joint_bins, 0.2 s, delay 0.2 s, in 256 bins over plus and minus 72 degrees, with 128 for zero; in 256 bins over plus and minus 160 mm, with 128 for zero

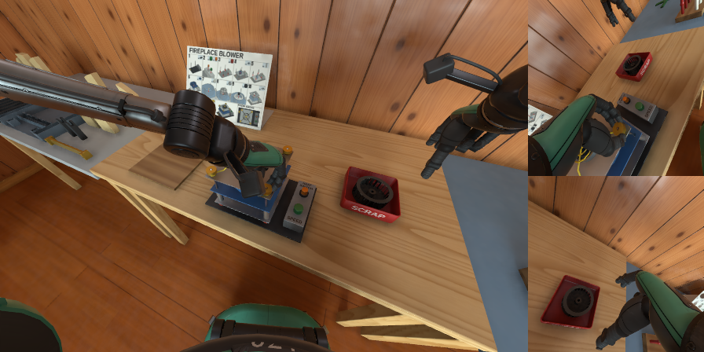R joints 116 82 -95 132 -116 94 -99, 438 -323 228, 0 0 -100, 82 -57 0, 96, tips 15 -12 123, 23 106 124, 6 106 126, -10 40 66, -22 39 60. L joints 136 43 -125 135 75 -39 50, 382 20 166, 2 1 -100, -66 75 -1, 18, tips 16 -30 124, 24 -63 125, 6 -63 126, -10 -41 58, -22 -41 52. Torso joints 233. Base. Head 4 41. Camera 143 6 481, 65 5 -75, 7 -100 -1

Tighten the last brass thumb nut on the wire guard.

128 128 128 128 128 128 128 255 128 128 128 128 128 128 128 128 128 128 128 128 128 128 128 112 130 142 118 157 118 74 8 127 128 128 128 128 128 128 128 128 128 128 128 128 128 128 128 128 128 128 128 128
